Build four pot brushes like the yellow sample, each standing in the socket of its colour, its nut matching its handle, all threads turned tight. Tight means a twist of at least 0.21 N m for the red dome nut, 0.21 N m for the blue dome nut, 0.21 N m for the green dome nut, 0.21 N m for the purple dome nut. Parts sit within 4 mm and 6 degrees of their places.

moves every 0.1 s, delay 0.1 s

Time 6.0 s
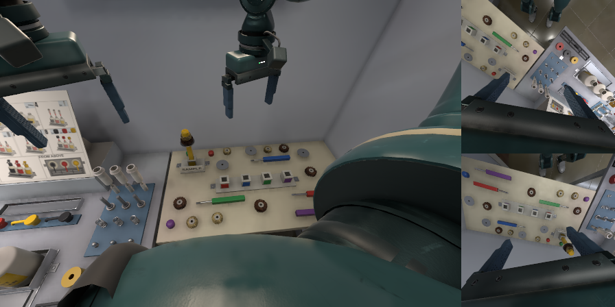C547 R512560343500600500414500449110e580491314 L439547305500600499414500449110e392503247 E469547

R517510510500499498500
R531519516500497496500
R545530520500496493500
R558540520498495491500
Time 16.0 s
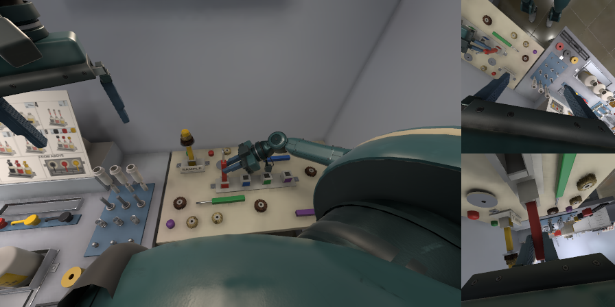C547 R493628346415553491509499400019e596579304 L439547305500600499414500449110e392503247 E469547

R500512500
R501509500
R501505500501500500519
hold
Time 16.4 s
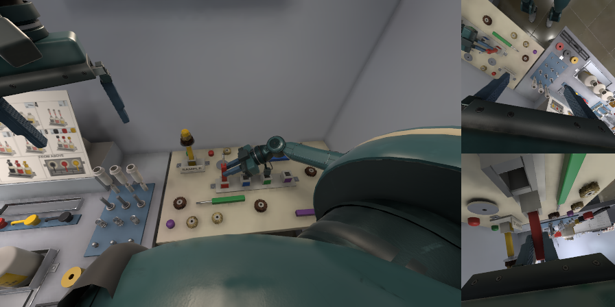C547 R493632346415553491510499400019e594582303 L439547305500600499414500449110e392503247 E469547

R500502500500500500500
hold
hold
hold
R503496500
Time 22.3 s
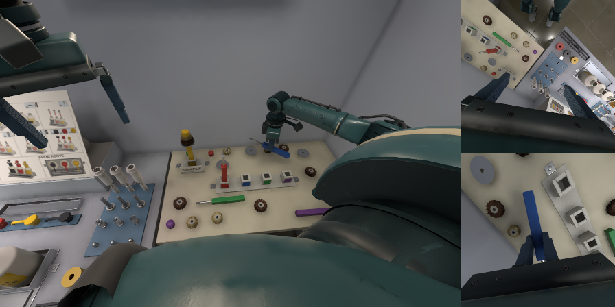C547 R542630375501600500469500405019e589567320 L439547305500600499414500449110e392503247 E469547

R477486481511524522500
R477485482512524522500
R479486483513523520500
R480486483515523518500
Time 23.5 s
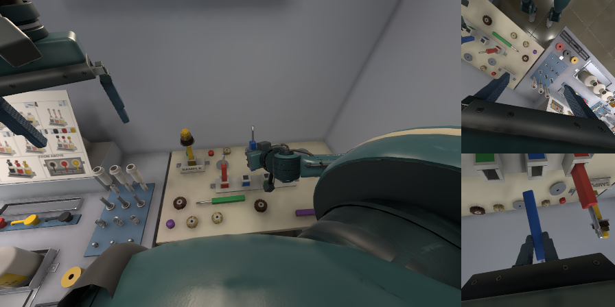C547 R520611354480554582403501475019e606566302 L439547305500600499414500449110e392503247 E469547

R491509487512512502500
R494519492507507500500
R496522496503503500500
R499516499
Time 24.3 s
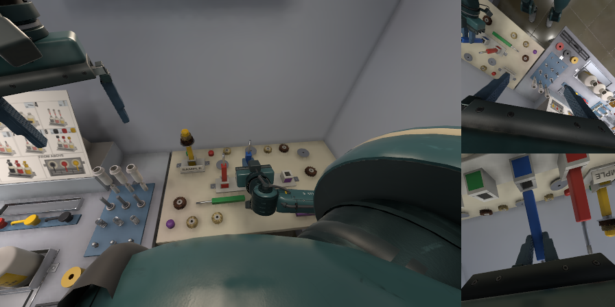C547 R516619349492539592400501491019e595591291 L439547305500600499414500449110e392503247 E469547

R500503500
R499505499
R499507499
R500508500
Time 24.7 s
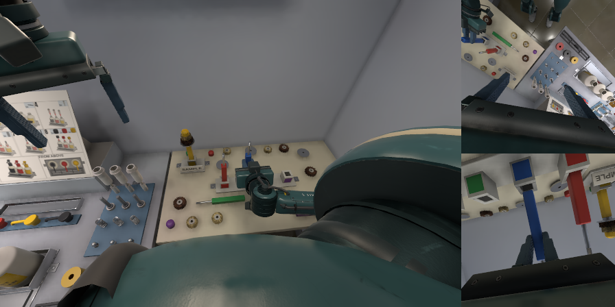C547 R516620349492540592400501491019e594591291 L439547305500600499414500449110e392503247 E469547

R500510500
R500510500
Re500499502
hold
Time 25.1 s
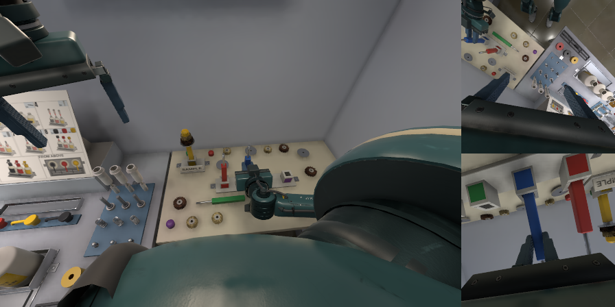C547 R516624349492539592400501491019e594592290 L439547305500600499414500449110e392503247 E469547

R500500500
hold
hold
R500503500
R500507500
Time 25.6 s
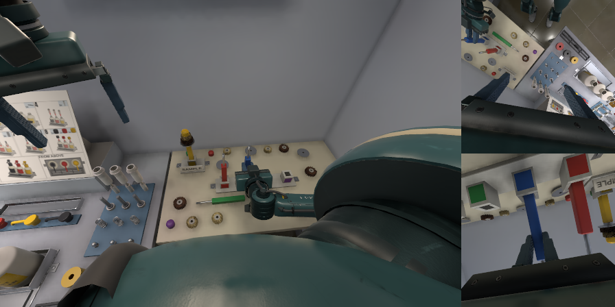C547 R516624349492539592400501491019e594592290 L439547305500600499414500449110e392503247 E469547

R500511500
R500514500
R500514500
R500512500
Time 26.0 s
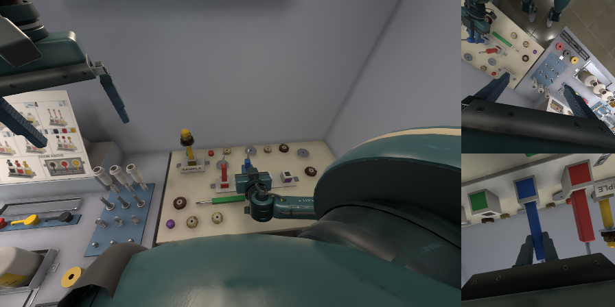C547 R516629349492539592400501491019e593593289 L439547305500600499414500449110e392503247 E469547

R500508500
R500505500500500500519
hold
R500501500
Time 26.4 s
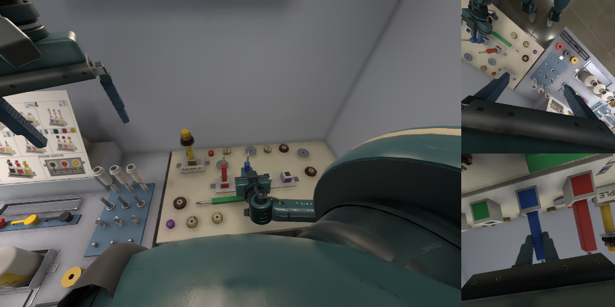C547 R516632349492539592400501491024e592594288 L439547305500600499414500449110e392503247 E469547

hold
hold
hold
R501497497
R501494492499500500500
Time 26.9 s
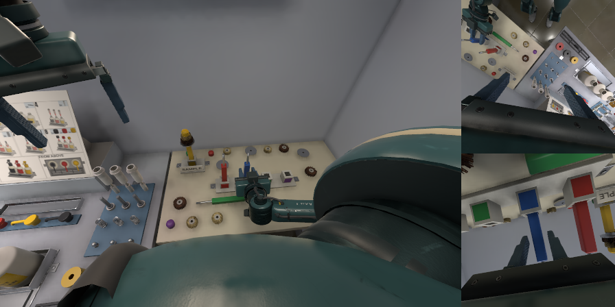C547 R516632349492539592400501491038e592594288 L439547305500600499414500449110e392503247 E469547

R502490485495500499500
R503488481489500499500
R504490482482500498500
R504495486477500498500e504489514
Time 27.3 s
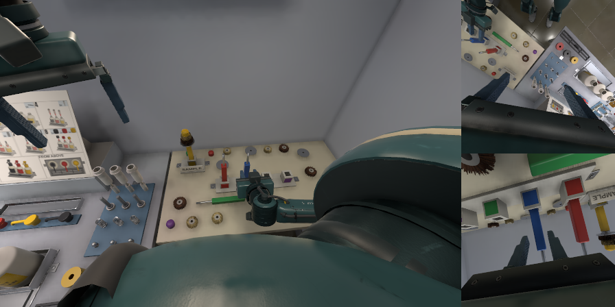C547 R517628343493550587400501491038e595592288 L439547305500600499414500449110e392503247 E469547

R504497489475500498500e502489517
R507498491475500497506e502488516
R509499493475500497500e502487515
R511500494474500497500e503486515
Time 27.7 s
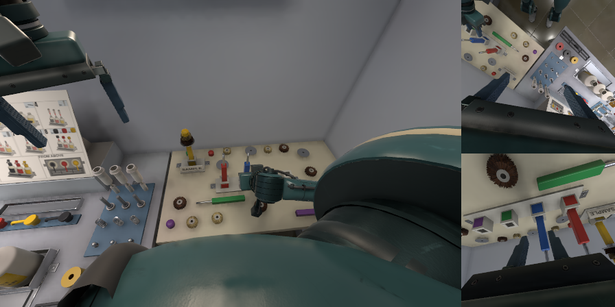C547 R519627338495577563400501491044e596588294 L439547305500600499414500449110e392503247 E469547

R511501495474500497500e503486515
R512500496475501498500
R512500495475501498500
R513499495475500497500
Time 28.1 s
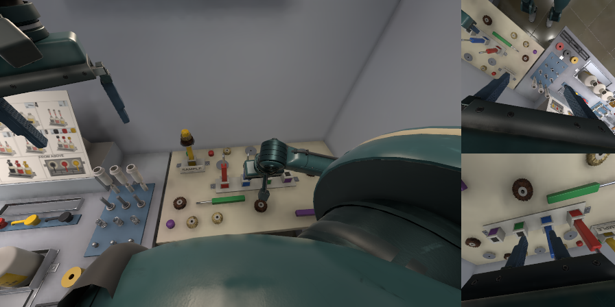C547 R524627336498595531400501492044e597582300 L439547305500600499414500449110e392503247 E469547

R515497496477500497500
R517496497480500498500
R514499498488500499500
R508503500
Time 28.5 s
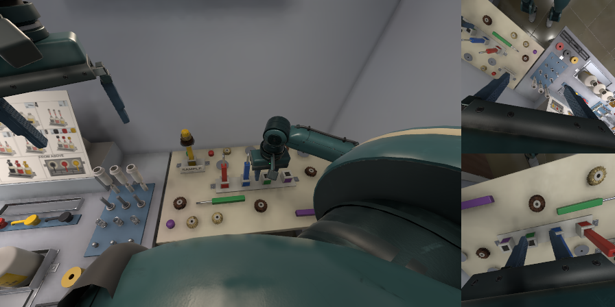C547 R531625335501600500400501491044e598578303 L439547305500600499414500449110e392503247 E469547

R504504500
R501503500
hold
hold
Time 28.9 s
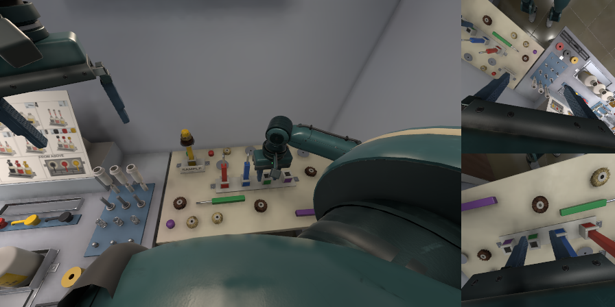C547 R532627335501600499400501491044e599577303 L439547305500600499414500449110e392503247 E469547

hold
Re499505497
Re495514492
Re492521488
Re490523487
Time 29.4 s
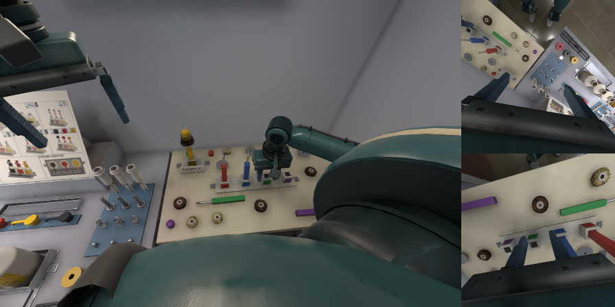C547 R532627335501600499400501491044e598579301 L439547305500600499414500449110e392503247 E469547

hold
hold
hold
R501499500
R504498499e506493501
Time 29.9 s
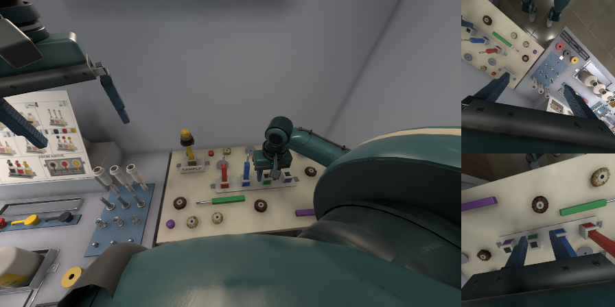C547 R532627334501600499400501491044e595585298 L439547305500600499414500449110e392503247 E469547

R516498495500501500500e520479497
R529499490499504500500e530472487
R536500486495514501500
R538501485491525501500
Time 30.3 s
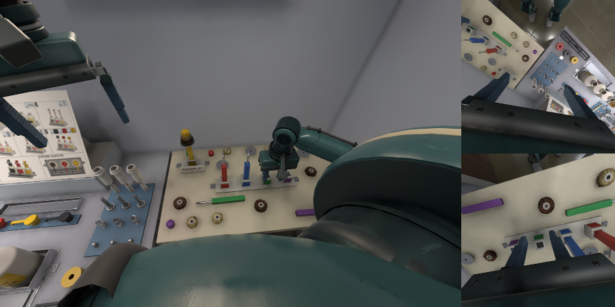C547 R539626332501600499400501494044e603578296 L439547305500600499414500449110e392503247 E469547

R536502486489530501500
R533502487489532502500
R529501488489532504500e509501467
R528501488489533505500e508501466
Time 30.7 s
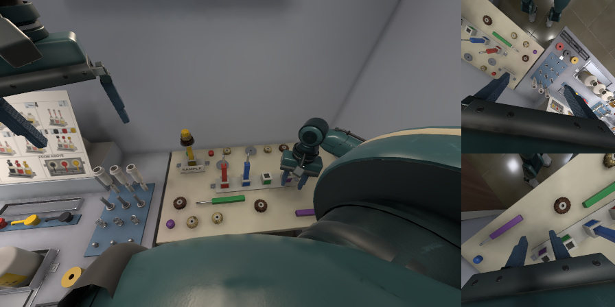C547 R553627326495599485406500534044e610576282 L439547305500600499414500449110e392503247 E469547

R528501489491532506500
R527501490492532507500
R527501490492532508500
R527501491493532508500
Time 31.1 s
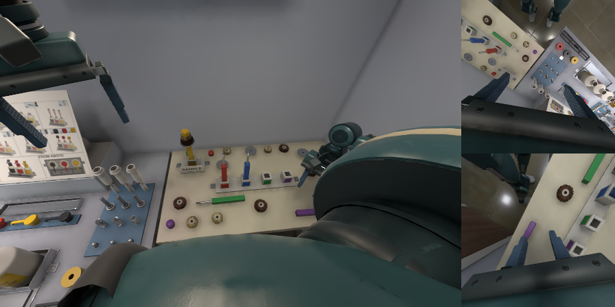C547 R565627321476595479433500574044e611579265 L439547305500600499414500449110e392503247 E469547

R528501492494532509500
R527502492496530510500
R525508492497526508500
R521515494498520506500
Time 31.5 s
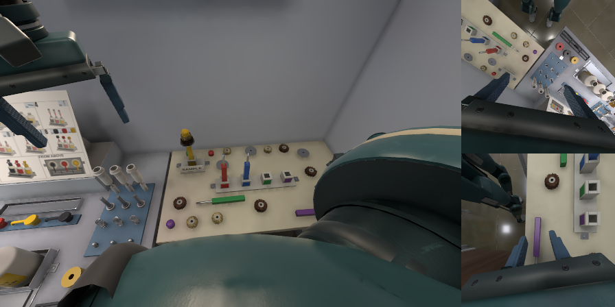C547 R577627317455588487474501596044e606584250 L439547305500600499414500449110e392503247 E469547

R511520496499512504500
R502521498
R498516499500501500500
R499509500
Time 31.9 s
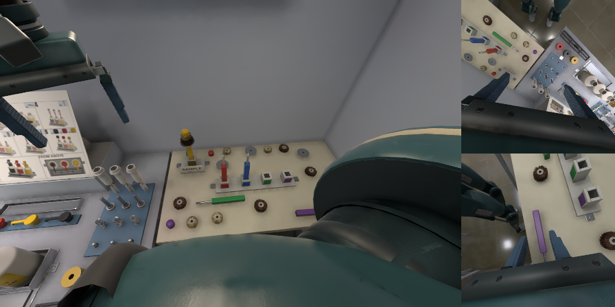C547 R582634315447585495493502600044e602587243 L439547305500600499414500449110e392503247 E469547

hold
hold
hold
R498506500
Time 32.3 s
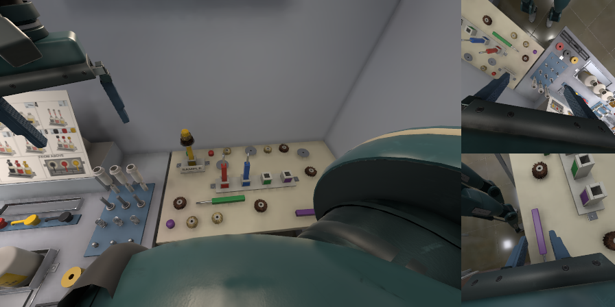C547 R582637315447585495494502600044e602588243 L439547305500600499414500449110e392503247 E469547

R496512499
R494520499
R493526499
R492529499
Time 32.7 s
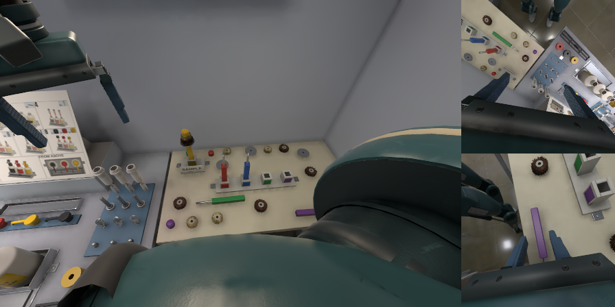C547 R580643315447585495493502600044e600589243 L439547305500600499414500449110e392503247 E469547

R493527499
R494520500
R496512500
R499505500
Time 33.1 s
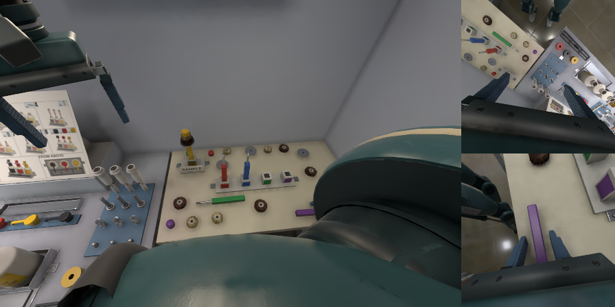C547 R577653315447585495493502600044e597593244 L439547305500600499414500449110e392503247 E469547

hold
R500500500
R500500500501500500460
R500500500501500500460
R500500500500500500460
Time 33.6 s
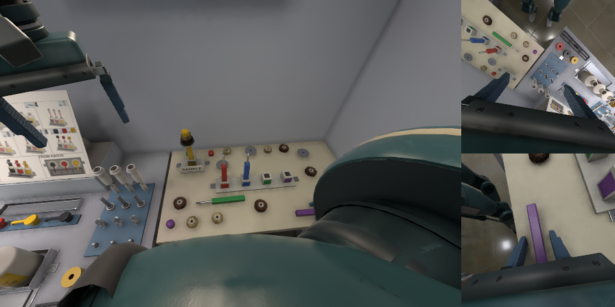C547 R577654315447585496493501600041e597593244 L439547305500600499414500449110e392503247 E469547

hold
hold
hold
hold
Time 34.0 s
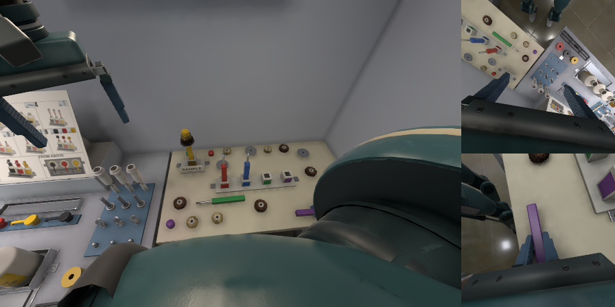C547 R577654315447585496493501600019e597593244 L439547305500600499414500449110e392503247 E469547

hold
R500496500
R500489500
R498475502500496500500
R496464505500489500500
R492464509500479500500
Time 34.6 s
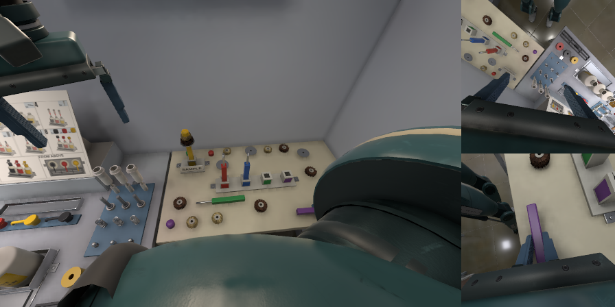C547 R577649315448585495491501600019e598592244 L439547305500600499414500449110e392503247 E469547

R489472513500470500500
R487478516500466500500e523479552
R487480518500465500500e526465558
R487482518500465500500e521462560
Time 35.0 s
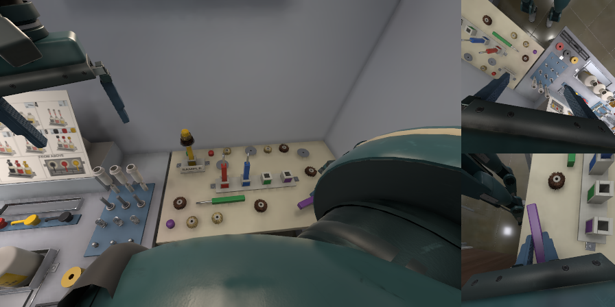C547 R573636320454585475454501589019e607585259 L439547305500600499414500449110e392503247 E469547

R489484518502467498500e509471553
R492487517509473493500e503480534
R495490517517478489500
R497493515522483488500
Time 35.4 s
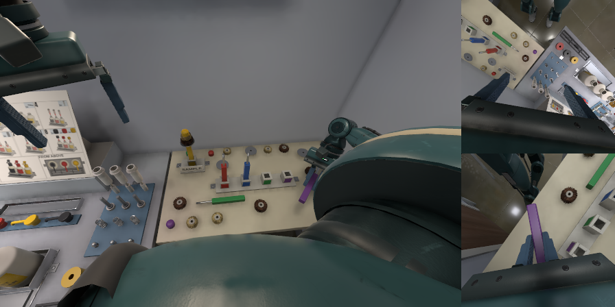C547 R568629328474588461418501558019e612572281 L439547305500600499414500449110e392503247 E469547

R497494514523486489500
R497494514524488490500
R497494514524488491500e502504487
R497493514524487492500e501506484
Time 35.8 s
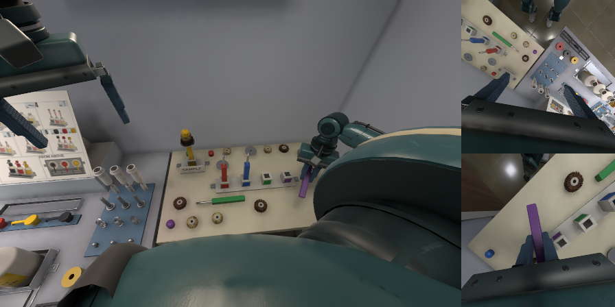C547 R567627334496599489407501537019e614569280 L439547305500600499414500449110e392503247 E469547

R496492515525487493500e502504482
R495491515525487495500
R494491514525487496500
R494490514526488497500
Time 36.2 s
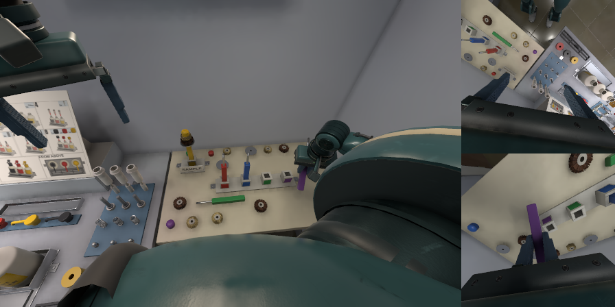C547 R566623341505596526402500519019e615571273 L439547305500600499414500449110e392503247 E469547

R493490514526489498500
R493490515526490499500
R493491515526491500500
R493496513525492501500e488514465
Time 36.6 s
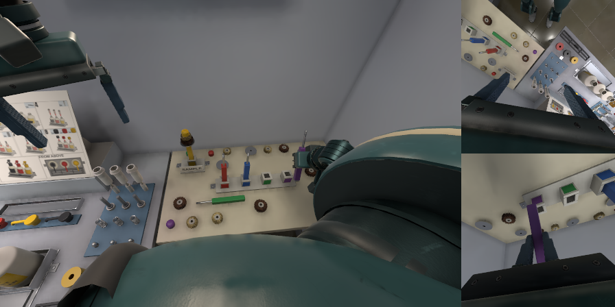C547 R563619347502580560400500502019e614574260 L439547305500600499414500449110e392503247 E469547

R494502511523494501500e484518467
R496510508517496501500
R497516505510498501500
R498514502504499501500
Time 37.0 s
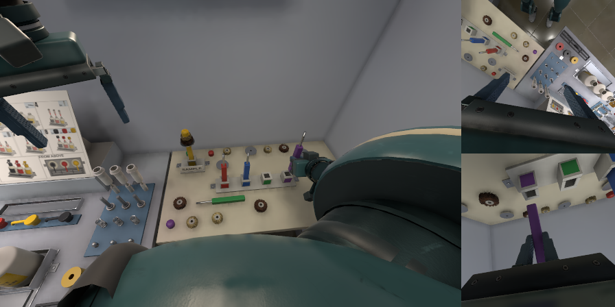C547 R560620352494557582400501493019e608581247 L439547305500600499414500449110e392503247 E469547

R500508500
R500503500
hold
hold
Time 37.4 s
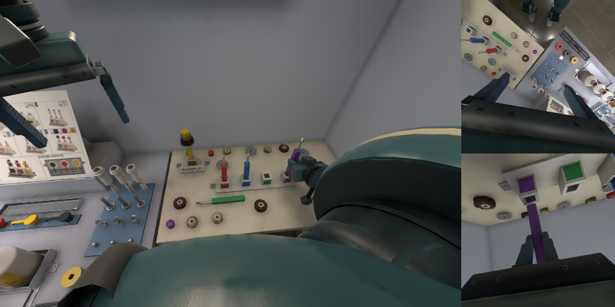C547 R560624352493553584400500492019e605584244 L439547305500600499414500449110e392503247 E469547

hold
R500502500
R500505500
R500507500
R500509500
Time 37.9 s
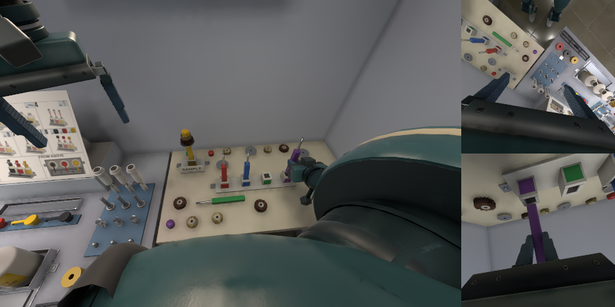C547 R560625352493554584400500492019e604585244 L439547305500600499414500449110e392503247 E469547

R500510500
R500509500
R500505500
R500502500
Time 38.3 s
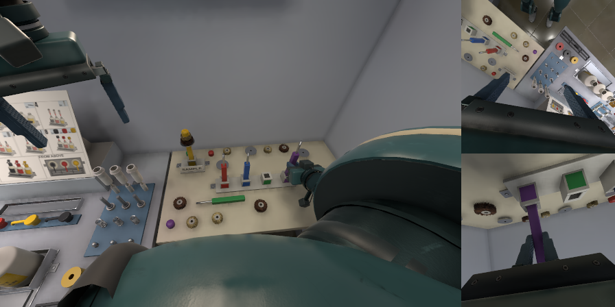C547 R560629352493554584400500492019e602587243 L439547305500600499414500449110e392503247 E469547

hold
hold
R500503500
R500507500
R500511500
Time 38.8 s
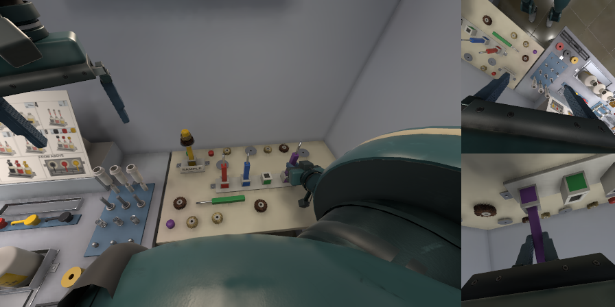C547 R560630352493554584400500492019e602587243 L439547305500600499414500449110e392503247 E469547

R500514500
R500514500
R500512500
R500509500
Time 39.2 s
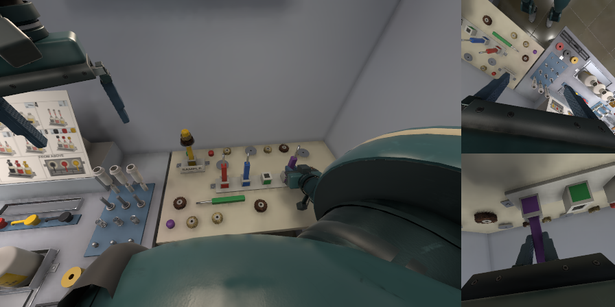C547 R560635352493554584400500492019e599590242 L439547305500600499414500449110e392503247 E469547

R500505500500500499519
R500502500
hold
hold
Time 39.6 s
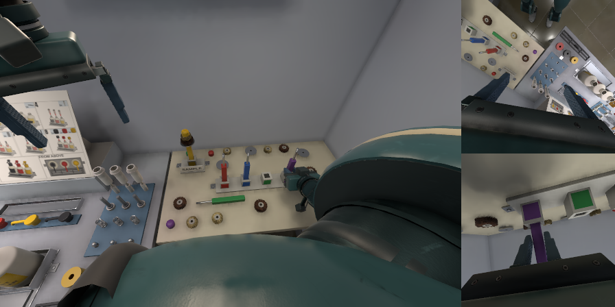C547 R559638352493554584400501492029e598591242 L439547305500600499414500449110e392503247 E469547

hold
hold
R501497497
R500492492
R498483483e507487487
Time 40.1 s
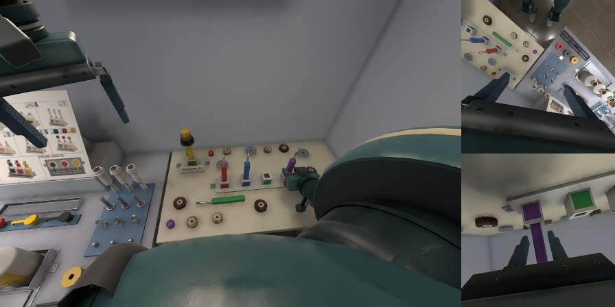C547 R560638352493554584400501492038e598591242 L439547305500600499414500449110e392503247 E469547

R495475477
R484476480
R474482487499500500506
R471490493492500499500
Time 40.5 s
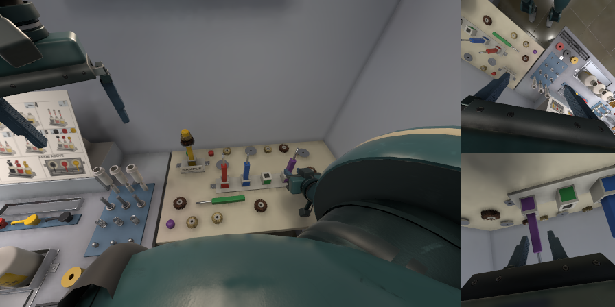C547 R556629344493554584400501492038e599586235 L439547305500600499414500449110e392503247 E469547

R474496495484500499500
R480500495479500498500
R486502494476500498500
R489502494475500498500
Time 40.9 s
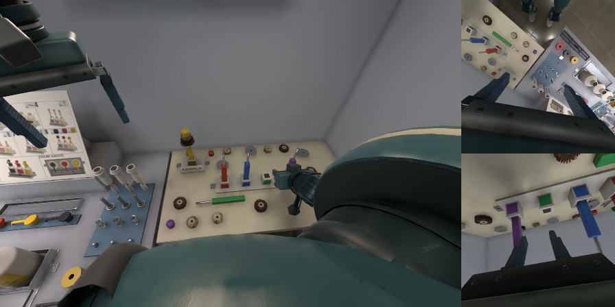C547 R546626342495569572400501492044e601590248 L439547305500600499414500449110e392503247 E469547

R490501494475500498500
R490502493475500497500
R490501493475500497500
R491500493475500498500
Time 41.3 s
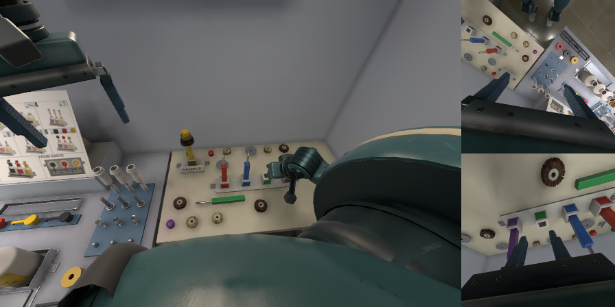C547 R541627339497590543400501492044e599593269 L439547305500600499414500449110e392503247 E469547

R490499493475500498500e485500545
R486498493477500498500e487494545
R484497493481500498500e487493539
R487500495489500499500e492495524
